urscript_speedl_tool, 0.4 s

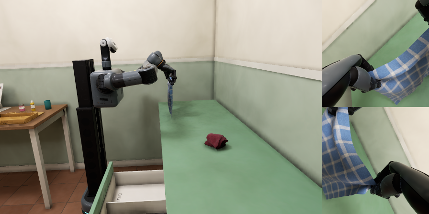R 73 242 1557, 18 94 -29, 93 -7 36, 0, tips 17 42 124, 24 54 126, 6 47 125, -14 43 56. L 66 247 1794, 0 100 1, -99 0 10, 0, tips 18 -40 124, 24 -53 126, 6 -49 125, -14 -43 56. Base. Camera 1338, -1 26 97, 100 4 0

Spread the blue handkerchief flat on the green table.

speedl(in_tool([0.014, 0.110, 0.160, 0.01, 0.02, 0.05]), a=5) # right
rq_move(255) # right
set_thumb([0.000, 0.000, 0.000]) # right
set_index([0.000, 0.000, 0.000]) # right
set_middle([0.000, 0.000, 0.000]) # right
set_ring([0.000, 0.000, 0.000]) # right
speedl(in_tool([-0.019, -0.122, 0.146, 0.03, 0.02, 0.00]), a=5) # left
rq_move(254) # left
set_thumb([0.000, 0.000, 0.000]) # left
set_index([0.000, 0.000, 0.000]) # left
set_middle([0.000, 0.000, 0.000]) # left
set_ring([0.000, 0.000, 0.000]) # left
set_base([0.000, 0.000, 0.000])
